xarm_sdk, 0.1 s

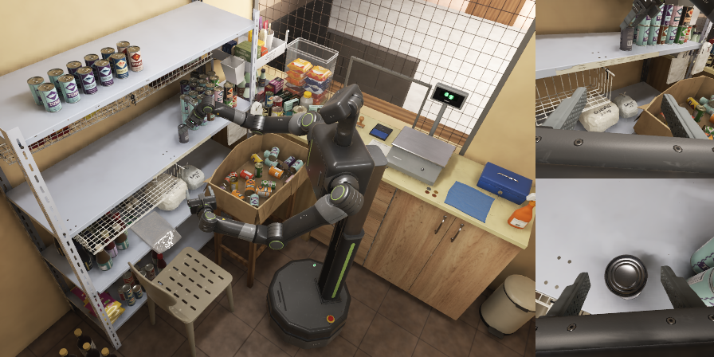R 689 -523 1195, 60 -22 -77, -34 -94 0, 85. L 638 -85 1165, 14 -98 -14, -99 -14 0, 90. Camera 632 1118 2436, -17 -69 -70, -98 17 7
right.set_servo_cartesian([689.3, -523.2, 1194.6, -179.8, -39.8, -20.1])
right.set_gripper_position(659)
left.set_servo_cartesian([638.1, -85.0, 1165.4, -179.2, -82.1, -82.7])
left.set_gripper_position(695)

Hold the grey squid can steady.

right.set_servo_cartesian([689.5, -523.2, 1194.3, -179.8, -39.8, -20.0])
left.set_servo_cartesian([637.8, -85.1, 1165.5, -179.2, -82.2, -82.6])
